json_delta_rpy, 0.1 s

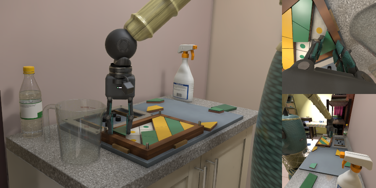R 491 272 61, -1 1 -100, 50 87 0, 37. Camera -199 655 339, 81 -54 -23, -54 -84 3

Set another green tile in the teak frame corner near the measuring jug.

{"arm": {"position": {"x": 0.4, "y": 1.4, "z": -0.3}, "grip": 0.25}}
